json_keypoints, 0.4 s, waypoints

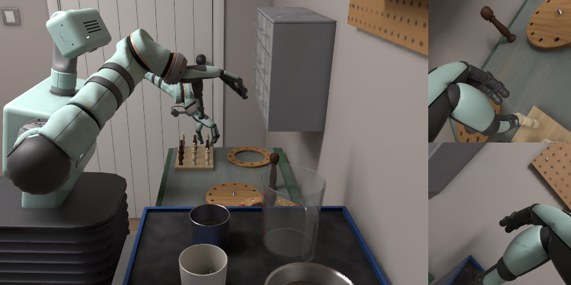R 496 -235 444, 43 8 -90, 88 17 43, 81, tips 13 -10 103, 18 89 104, 3 90 105. L 449 315 125, 0 0 -100, -96 27 0, 24, tips 12 -21 104, 20 -58 106, 5 -58 105. Base. Camera 484 -1071 710, -1 92 -39, 100 1 0
{"right": {"points": [444.6, -244.8, 552.3, 451.1, -243.4, 422.3, 540.1, -226.1, 465.9], "thumb": [12.6, -10.4, 103.3], "index": [17.8, 89.0, 104.3], "middle": [3.4, 89.7, 105.3]}, "left": {"points": [449.9, 315.2, 244.6, 428.1, 321.4, 124.7, 470.8, 309.3, 124.5], "thumb": [12.4, -20.9, 104.4], "index": [19.8, -58.0, 105.6], "middle": [5.3, -57.7, 105.3]}, "base": [0.0, 0.0, 0.000]}

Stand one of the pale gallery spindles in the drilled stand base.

{"right": {"points": [444.8, -244.9, 552.2, 451.2, -243.5, 422.3, 540.3, -226.2, 465.9], "thumb": [12.6, -10.3, 103.3], "middle": [3.4, 89.6, 105.3]}, "left": {"points": [449.8, 326.0, 242.8, 427.8, 332.4, 122.9, 470.8, 319.7, 122.8], "thumb": [12.4, -20.5, 104.5], "index": [19.8, -58.2, 105.7], "middle": [5.3, -57.9, 105.4]}, "base": [-0.1, 0.0, 0.000]}
